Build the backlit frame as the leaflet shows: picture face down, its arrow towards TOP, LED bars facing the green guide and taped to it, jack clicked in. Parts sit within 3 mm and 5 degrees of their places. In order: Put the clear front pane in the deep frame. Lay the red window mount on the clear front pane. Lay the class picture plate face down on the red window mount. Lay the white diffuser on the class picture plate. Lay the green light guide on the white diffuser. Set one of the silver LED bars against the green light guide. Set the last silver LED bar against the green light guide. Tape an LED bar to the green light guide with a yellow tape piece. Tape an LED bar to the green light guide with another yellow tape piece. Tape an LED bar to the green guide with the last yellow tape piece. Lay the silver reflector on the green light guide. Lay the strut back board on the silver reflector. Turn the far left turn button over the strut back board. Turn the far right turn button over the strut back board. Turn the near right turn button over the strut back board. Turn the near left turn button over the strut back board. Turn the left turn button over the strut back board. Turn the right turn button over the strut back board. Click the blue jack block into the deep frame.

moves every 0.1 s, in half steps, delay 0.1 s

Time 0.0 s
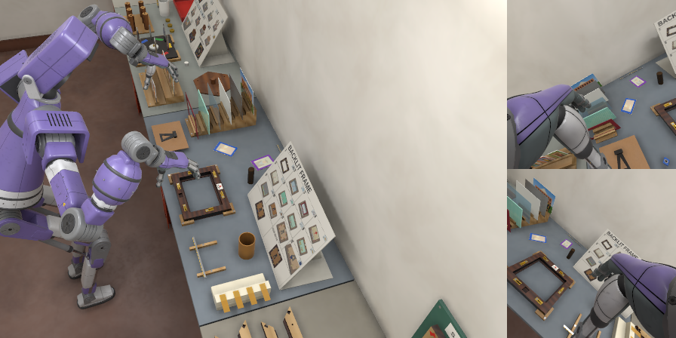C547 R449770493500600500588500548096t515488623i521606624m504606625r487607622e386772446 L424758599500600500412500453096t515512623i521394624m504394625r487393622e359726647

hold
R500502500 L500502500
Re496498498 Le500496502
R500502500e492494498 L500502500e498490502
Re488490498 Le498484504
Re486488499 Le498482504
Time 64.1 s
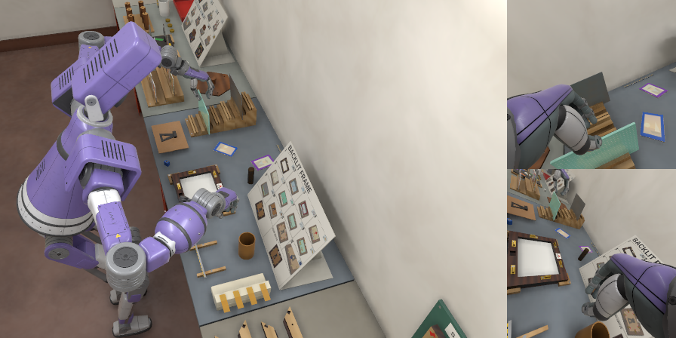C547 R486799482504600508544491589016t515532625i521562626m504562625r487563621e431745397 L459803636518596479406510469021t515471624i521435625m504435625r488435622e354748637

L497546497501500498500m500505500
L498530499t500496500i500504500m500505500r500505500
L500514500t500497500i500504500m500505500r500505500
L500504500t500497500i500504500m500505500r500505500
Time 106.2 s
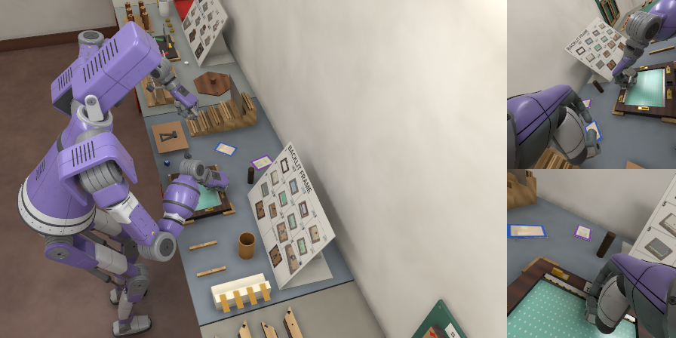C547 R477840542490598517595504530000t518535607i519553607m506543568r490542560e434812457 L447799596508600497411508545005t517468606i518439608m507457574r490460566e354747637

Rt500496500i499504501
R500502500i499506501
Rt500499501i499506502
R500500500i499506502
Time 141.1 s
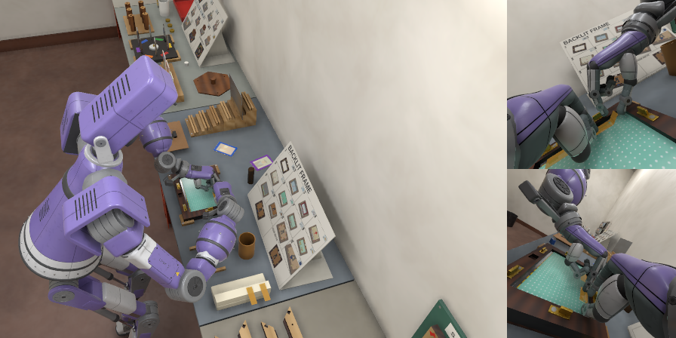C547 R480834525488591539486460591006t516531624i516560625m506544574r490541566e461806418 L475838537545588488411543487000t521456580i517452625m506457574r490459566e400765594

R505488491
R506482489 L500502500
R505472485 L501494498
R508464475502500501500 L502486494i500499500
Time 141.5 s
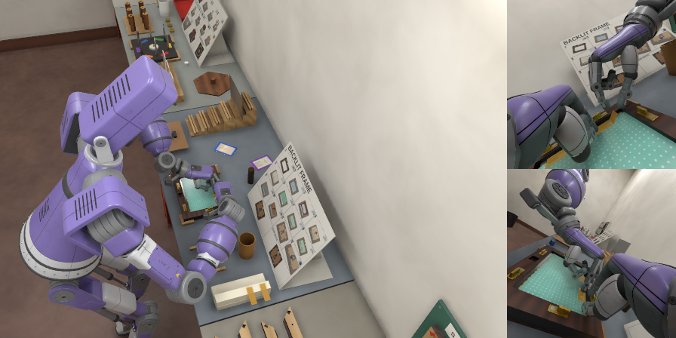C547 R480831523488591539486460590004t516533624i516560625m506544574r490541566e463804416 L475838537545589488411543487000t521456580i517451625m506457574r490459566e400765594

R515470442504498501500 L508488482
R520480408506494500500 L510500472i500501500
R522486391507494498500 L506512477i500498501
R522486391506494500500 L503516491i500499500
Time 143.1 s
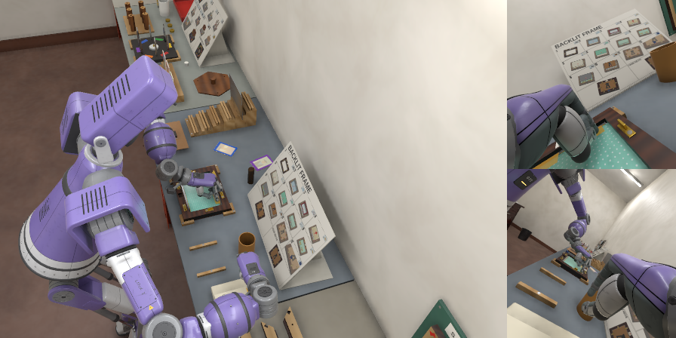C547 R504820438485586549476448582004t516533624i516560625m506544574r490541566e454782373 L478838528545589488411543487000t521456580i518454624m506457574r490459566e409768591

R543508398502498501500e531490515 L468474532497496497500
R538512407502496501500 L439476562494492494500
R521508444 L426480576494492494500i500498501
L423482579496492494500
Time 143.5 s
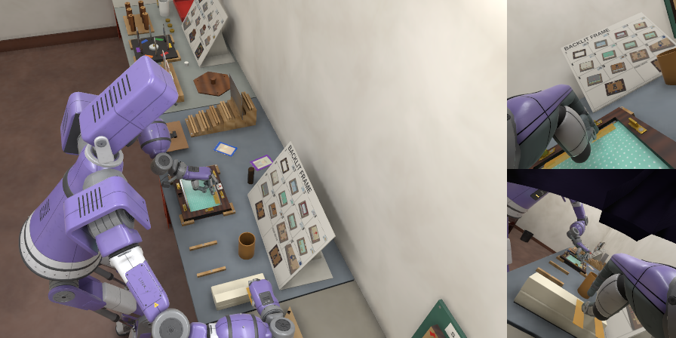C547 R513821418484584551475446580004t516533624i516560625m506544574r490541566e460780377 L470833536548587487412545483000t521456580i518454624m506457574r490459566e391762596

R500504500 L421482577497492497500
L423482573498490499500
L422480575501484503500
L425478574503482505500
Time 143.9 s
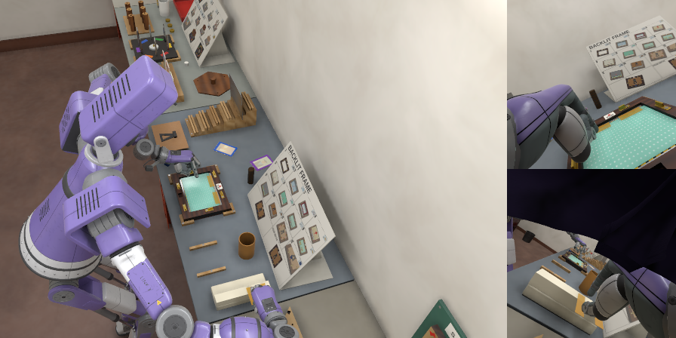C547 R513821417484585551474447581004t516533624i516560625m506544574r490541566e460780377 L453829553550586489415546476000t521456580i518452625m506457574r490459566e366751596

L426474576504480508500
R500500500 L432474570504480508500
L459484541503488503500
L487494513502496501500
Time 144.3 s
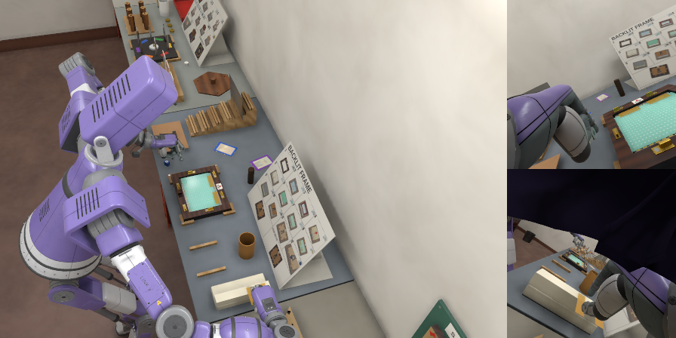C547 R513821417484585550474447581004t516533624i516560625m506544574r490541566e460780377 L437823569546589499417543465000t521456580i518452625m506457574r490459566e349739590

hold
hold
R500506500t499496500i499504500
R500514500t499492500i499508500
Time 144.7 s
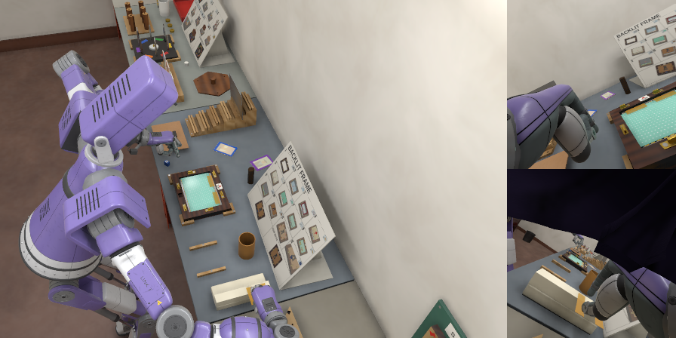C547 R513821417484585550474447581004t516533624i516560625m506544574r490541566e461780377 L437823569546589499417543465000t521456580i518452625m506457574r490459566e349739590

R502518501
R502516501
R499520502
R499522504
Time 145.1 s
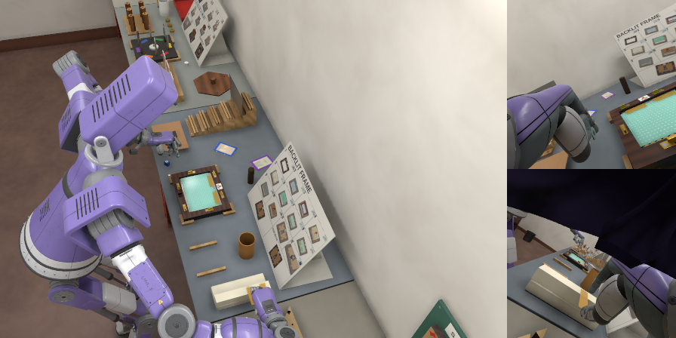C547 R513824417484585550474447581015t515526624i515568625m506544574r490541566e461781378 L437823569546589499417543465000t521456580i518452625m506457574r490459566e349739590

R497514509
R496504513
R497500509
hold
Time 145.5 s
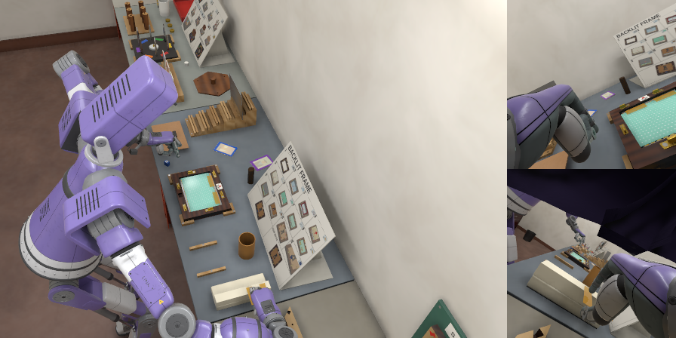C547 R513827419484585550474447581016t515525624i515568625m506544574r490541566e461783379 L437823569546589499417543465000t521456580i518452625m506457574r490459566e349739590

hold
R500498500t500505500i500497500
R500496500
R501494498t500505500i500496500
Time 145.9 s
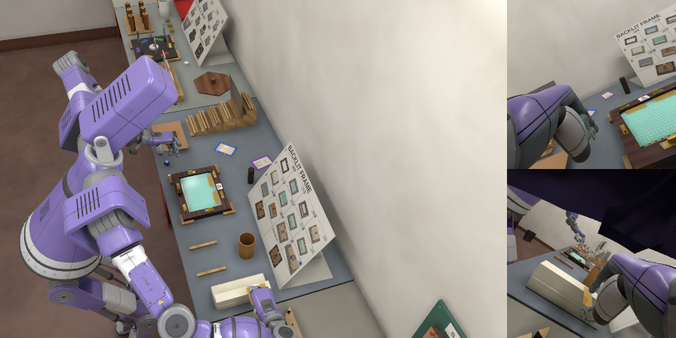C547 R513827419484585550474447581013t515527624i515567625m506544574r490541566e461783379 L437823569546589499417543465000t521456580i518452625m506457574r490459566e349739590

R501492498t500504500i500496500
R501492498t500504500i500496500
R501492498t500504500i500496500
R501494498t500504500i500496500
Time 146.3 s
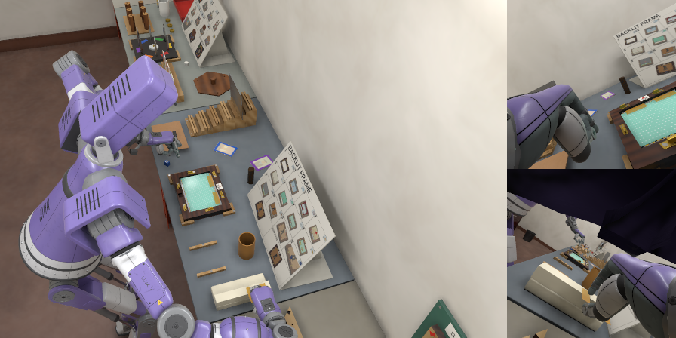C547 R513826419484585550474447581005t515533624i515562625m506544574r490541566e460782378 L437823569546589499417543465000t521456580i518452625m506457574r490459566e349739590

R500496500t500504500i500496500
R500496500t500504500i500496500
Rt500504500i500496500
R501500498t500504500i500496500
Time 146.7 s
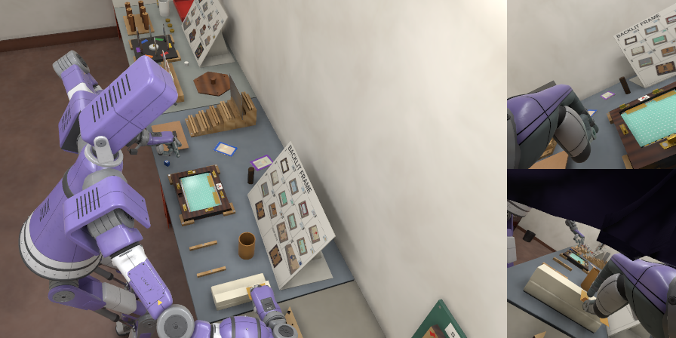C547 R513824419484585550474447581000t515537624i516558625m506544574r490541566e460782378 L437823569546589499417543465000t521456580i518452625m506457574r490459566e349739590

R501502496t500504500i500495500
Rt500504500i501495500
Rt500503499i500498499
R499498502t501507498i501494498m500500499r500500499
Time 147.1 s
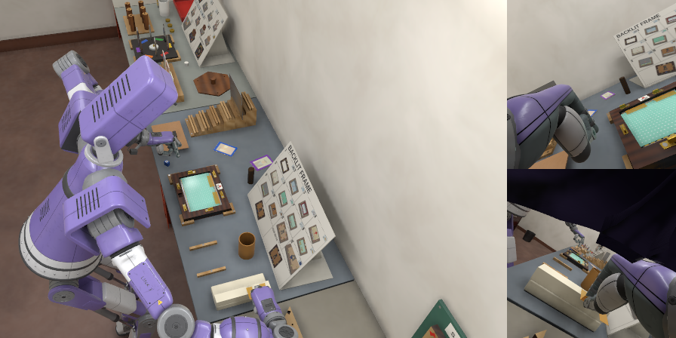C547 R513825418484585550474447581000t515541625i516554626m506544574r490541566e461782378 L437823569546589499417543465000t521456580i518452625m506457574r490459566e349739590

R499492504t501511496i502490496m500500497r500500497
R499486504t501511496i502489496
R497480508t501511496i502489496m500500497r500500497
R496474511m500500497r500500497
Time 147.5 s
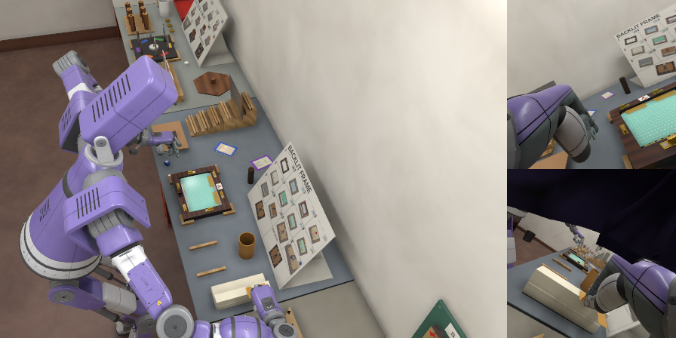C547 R513823419484585550474447581000t515543624i517553626m506544572r490541563e460782377 L437823569546589499417543465000t521456580i518452625m506457574r490459566e349739590

R496466513m500500497
R496458511m500500497r500500497
R492456516e490480480
R476472545498504499500m500500497r500501497
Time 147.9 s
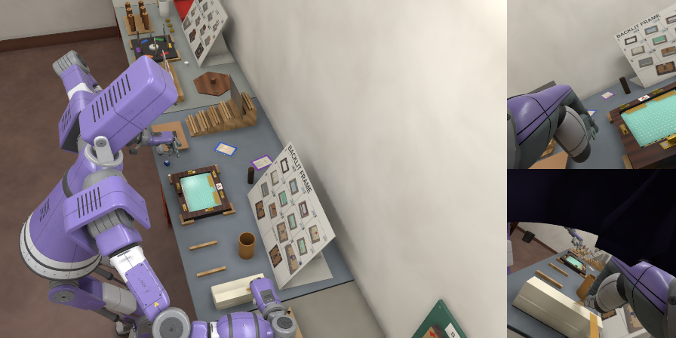C547 R512815422484585550474447581000t515543624i517553626m506544568r490541559e458778373 L437823569546589499417543465000t521456580i518452625m506457574r490459566e349739590

R458492575496508501500
R446500592496510501500m500500497r500501498
R443502595496508501500
R443504593497506501500e480502489
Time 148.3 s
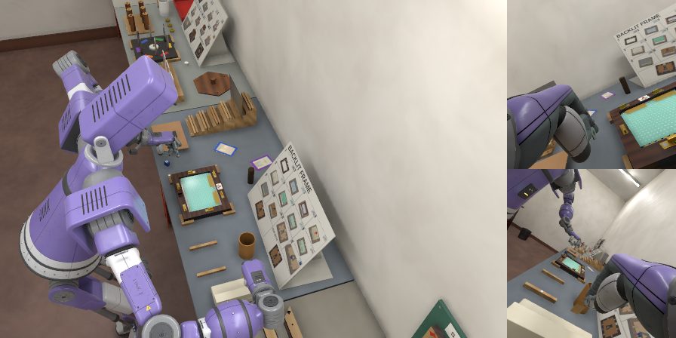C547 R503812438486587547479451584000t515543624i517553626m506544564r490542557e450778368 L437823569546589499417543465000t521456580i518452625m506457574r490459566e349739590

R445504595497506501500m500501499r500501499e489504496
R447504594e496514507
R447502596498504499500
R448504599
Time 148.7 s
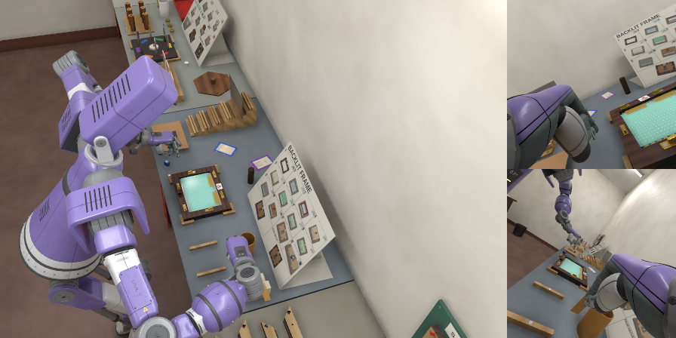C547 R491813458487588546482453586000t515543624i517553626m506545563r490543556e449780369 L437823569546589499417543465000t521456580i518452625m506457574r490459566e349739590

R453504596498502499500
R452504598499502502500
R452504598499502502500
R450506597498502499500
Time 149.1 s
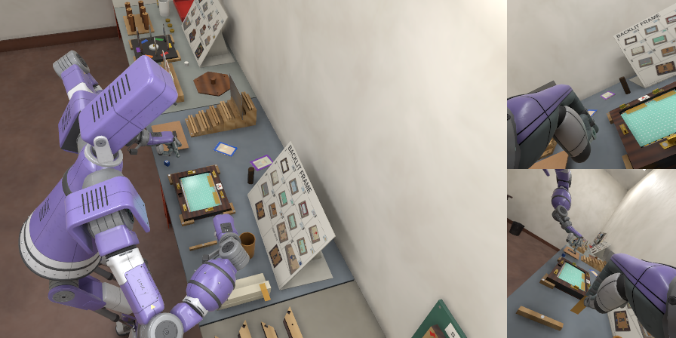C547 R480814480487589544484454587000t515543624i517553626m506545563r490543556e453789378 L437823569546589499417543465000t521456580i518452625m506457574r490459566e349739590

R450506597
R453506596
R452508598500502500500
R450508597497502501500
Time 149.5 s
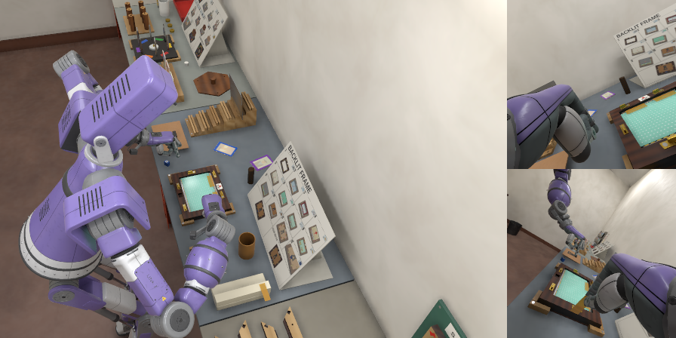C547 R469816501488589543484455588000t515543624i517553626m506545563r490543556e458799394 L437823569546589499417543465000t521456580i518452625m506457574r490459566e349739590

R451508595
R451508595
R450508597498502499500
R452510593
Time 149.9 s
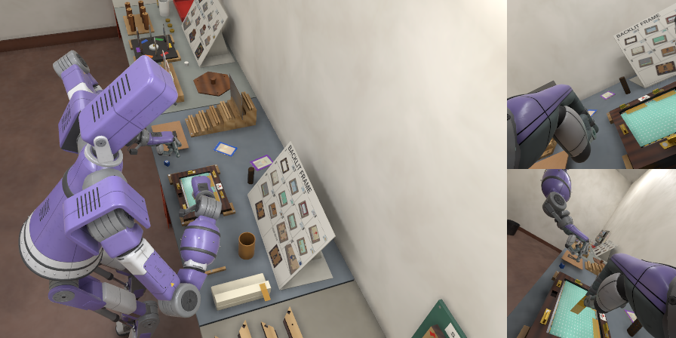C547 R458818522487590542485456589000t515543624i517553626m506545563r490543556e458807414 L437823569546589499417543465000t521456580i518452625m506457574r490459566e349739590

R452510593498502499500
R451514595496502501500
R454516588496502501500
R472512552497502501500
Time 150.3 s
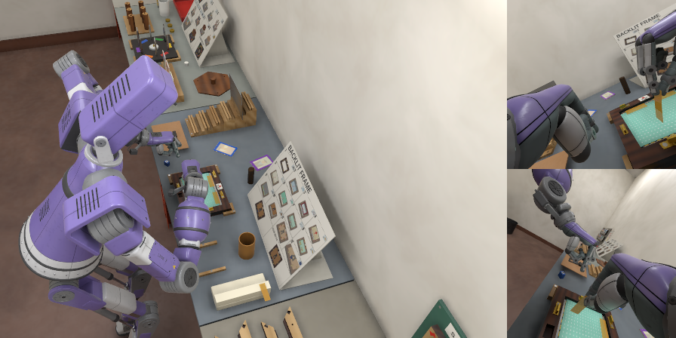C547 R448820543487591540486459590000t515543624i517553626m506545563r490543556e453811435 L437823569546589499417543465000t521456580i518452625m506457574r490459566e349739590

R490504518
hold
hold
R499510497501496496500t502511496 L504508487
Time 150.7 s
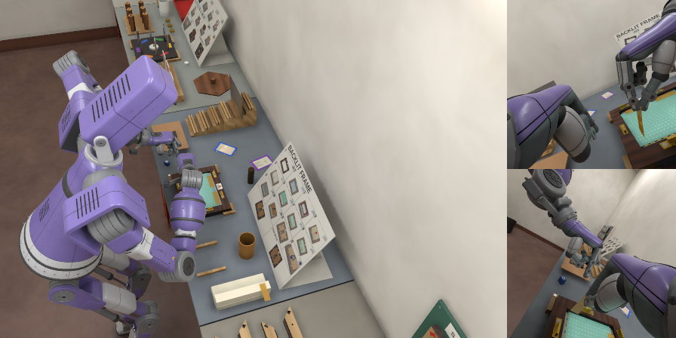C547 R445821547487591539487460591000t515543624i517553626m506545563r490543556e452812437 L437823569546589499417543465000t521456580i518452625m506457574r490459566e349739590

R496518492502494494500 L509514473
R502524482502496494500 L511516468
R507528473 L509514467
R509528473 L509514467
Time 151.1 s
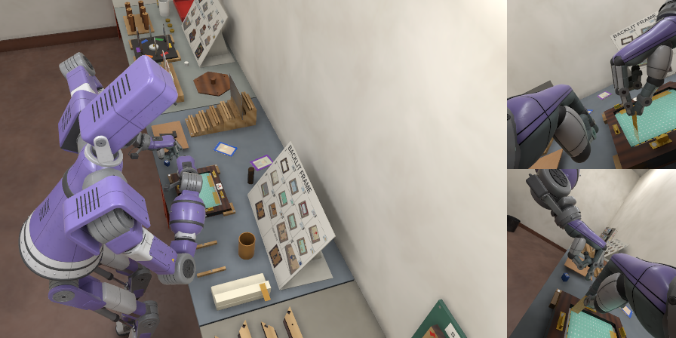C547 R445825545490591540483459590000t515543624i517553626m506545563r490543556e452812433 L439826564546589499417543465000t521456580i518452625m506457574r490459566e356744593

R508528477 L511514468
R506526483 L511516468
R504524487 L511516468
R503520492 L510520472
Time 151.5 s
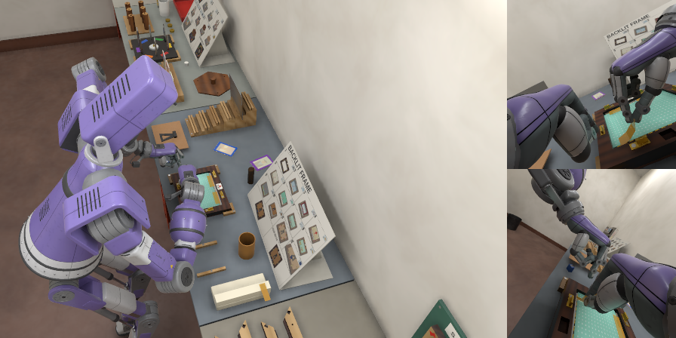C547 R447831540489591540483459590000t515543624i517553626m506545563r490543556e452812427 L441829557547589499417543465000t521456580i518452625m506457574r490459566e365751596

R501518496 L507524473
R501512498 L505522479
R500508500 L506516483
L503510491
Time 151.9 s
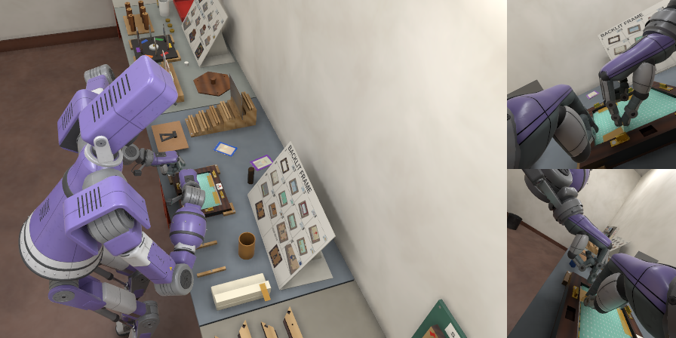C547 R447835539489591540483459590000t515543624i517553626m506545563r490543556e451813426 L442833551546589499417543465000t521456580i518452625m506457574r490459566e372758596

R500500500
hold
hold
L504508493
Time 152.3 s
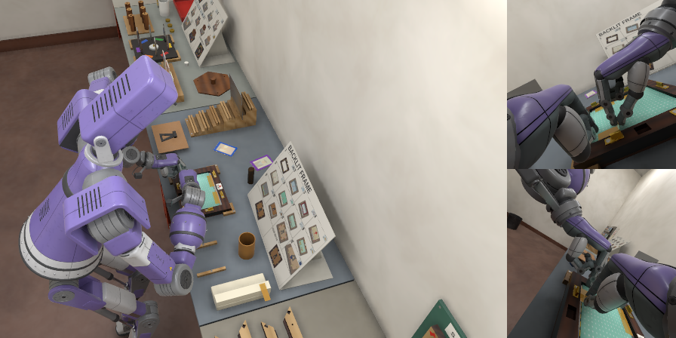C547 R447835539489591540483459590000t515543624i517553626m506545563r490543556e451813426 L443834551546589499417543465000t521456580i518452625m506457574r490459566e373758596

L506518489498500499500
L505518491
L501512498
L500508500
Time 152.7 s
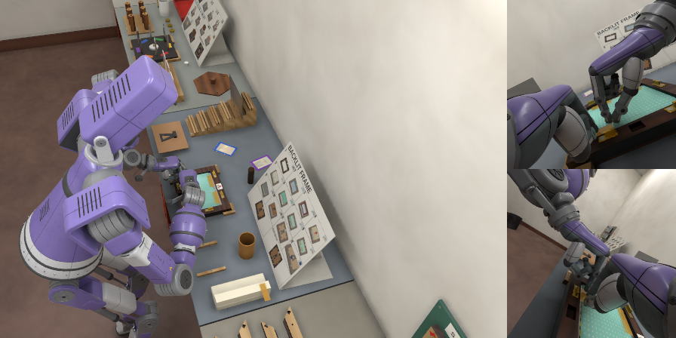C547 R447835539489591540483459590000t516543624i517553626m506545563r490543556e451813426 L444837549547588499417543464000t521456580i518452625m506457574r490459566e376761596

L500508500
Li499500500
hold
hold
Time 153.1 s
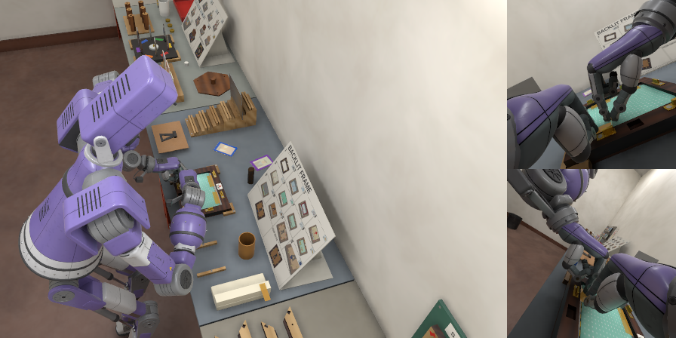C547 R447835539489591540483459590000t515543624i517553626m506545563r490543556e451813426 L444838549547588498417543464000t521456580i517452625m506457574r490459566e376762596

Rt501505498i500494498
Rt500499500i500499500 L499506502
Ri500501500
Rt500499500i500502500
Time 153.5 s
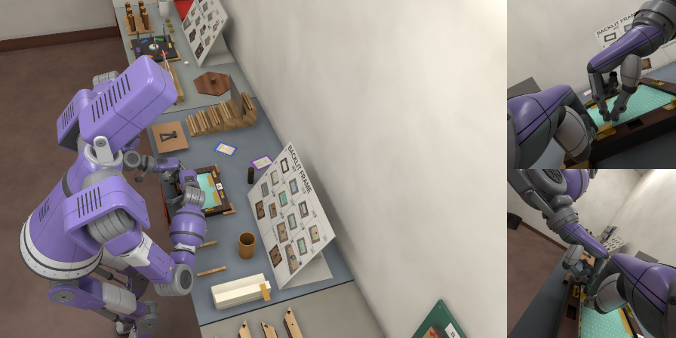C547 R447835539489591540483459590000t515541624i517553626m506545563r490543556e451813426 L444838549547588498417544464000t521456580i517452625m506457574r490459566e376762596

Rt500498500i500503500
Rt500497500i500503500
Rt500492500i499506500m500498503r500499504 Li500501500
Rt500491500m500497505r500498506
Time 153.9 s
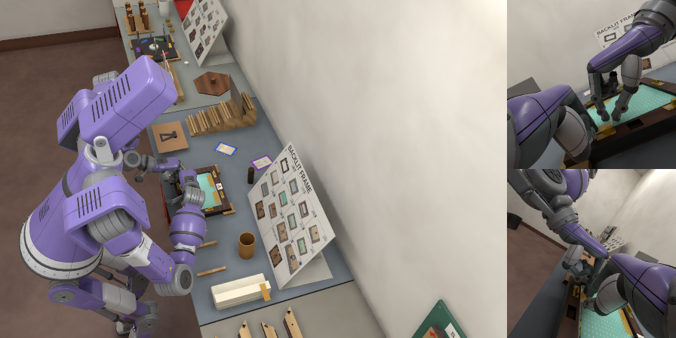C547 R447835539489591540483459590000t515537624i516557626m507544564r490542556e451813426 L444838549547588498417544464000t521456580i517452625m506457574r490459566e376762596

Rt501492500m500499507r500498508
hold
R501498498m500500504r500500504
R501496496m500500502r500500502
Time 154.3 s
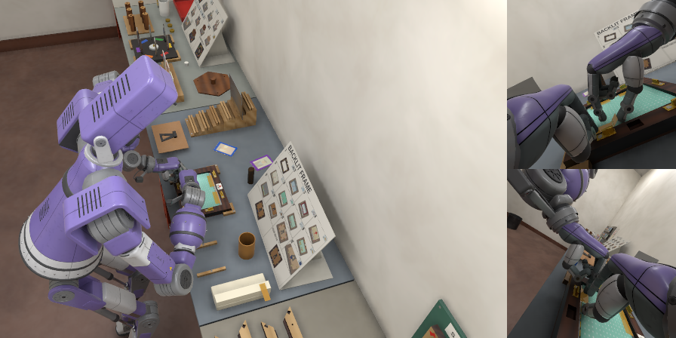C547 R447835539489591540483459590007t515530624i516561626m507543571r490540564e451813426 L444838549547588498417544464000t521456580i517452625m506457574r490459566e376762596

R502496494t501500500m500500502
R503496492t500502500m500500502
R503496492t500503500m500501502
R503494492
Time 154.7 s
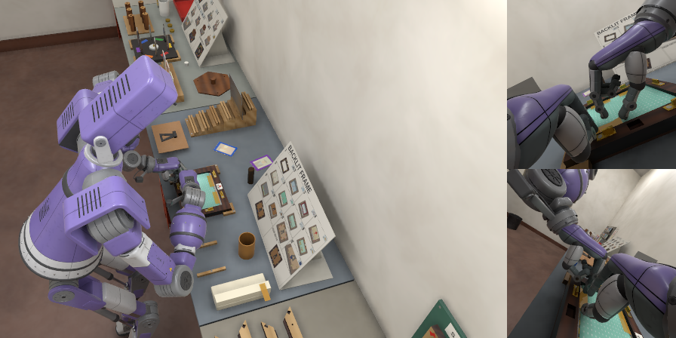C547 R448834538490591540483459590005t516531624i516561626m507543573r490540566e452812425 L444838549547588498417544464000t521456580i517452625m506457574r490459566e376762596

R503490492
R503486491 Li500502499
R506476487 L500500500
R508466484t499500500 L501490498i500503499
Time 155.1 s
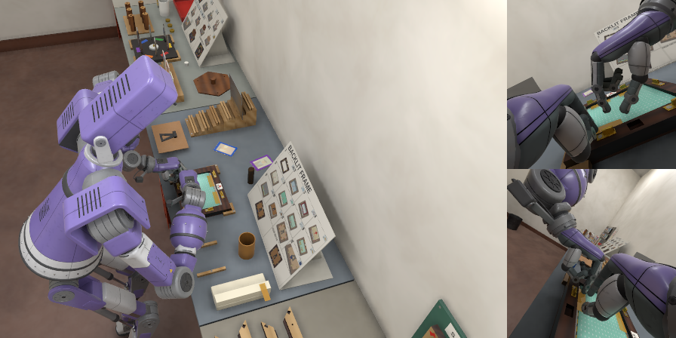C547 R448830535489591540483459590005t516533624i516561626m507544574r490540566e453812423 L444838549547588499417543464000t521456580i517452624m506457574r490459566e376762596

R518468466500498500500 L504488489i499500500
R537478439502496501500 L506494475i500500501
R555488417506496502500 L509506473i500499500
R559492412506496500500 L506514483
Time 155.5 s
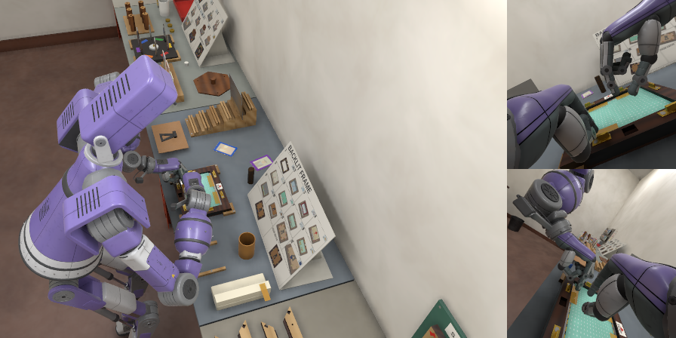C547 R456825523488590541482457588005t515533624i516561626m507544574r490540566e458807411 L445837545547588498417543464000t521456580i517453624m506457574r490459566e379764596

R558494414506494500500 L502512494
R556494415506494500500 L500506500
R556494415506494500500 L500498500
R557496414506494502500 L501490498i500499500
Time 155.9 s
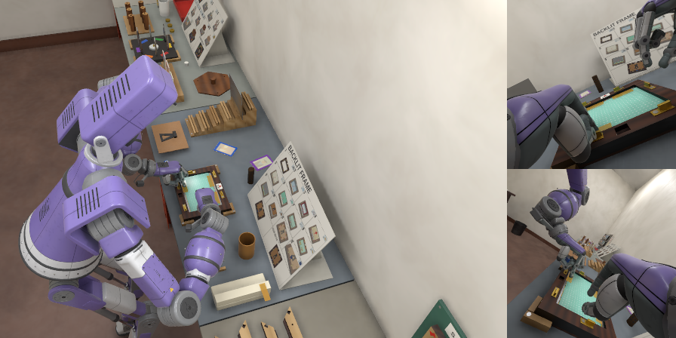C547 R468823504487588545478453585005t515533624i516561626m507544574r490540566e459797393 L445838544547588499417543464000t521456580i518454624m506457574r490459566e380766595

R559496412504496501500 L504486489
R556496415502498501500 L508494477i500499500
R556496415502498501500 L508506475i500499500
R556496415 L504514487
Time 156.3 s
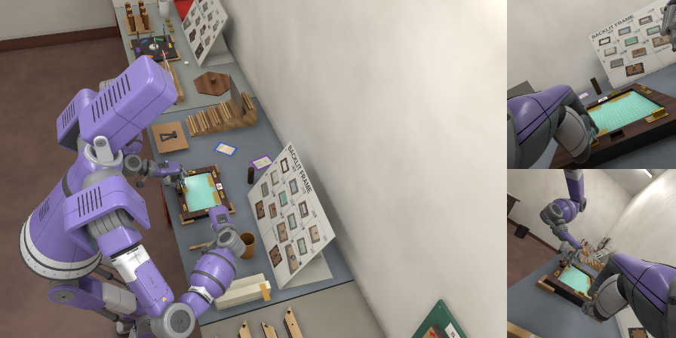C547 R481822485486587547476451584005t515532624i516561626m507544574r490540566e456790382 L446837540547588499417543464000t521456580i518455624m506457574r490459566e383768595

R556496415 L502514494
R556496415500498500500 Li500499500
R557496414 L500498500
R556498415 L500486500
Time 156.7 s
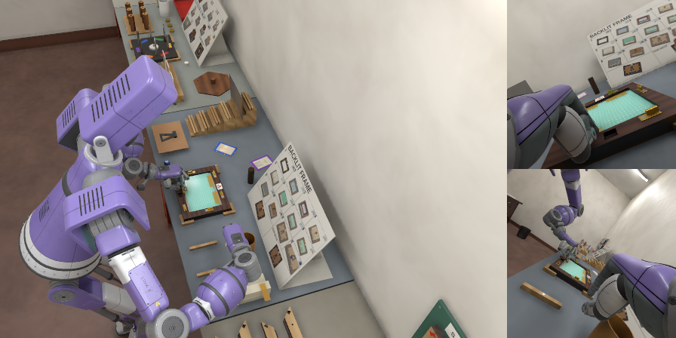C547 R493821466486587548476450583005t515533624i516561626m507544574r490540566e455785376 L446838540547588499417543464000t521456580i518455624m506457574r490459566e384770594

R556498415502500501500 L501480504499506497500i499499501
R556496415 L498484512497516491500i499499500
R556496415e519482500 L496484520496522488500i499498501
R558496416500498500500 L496480530497526491500i500497501
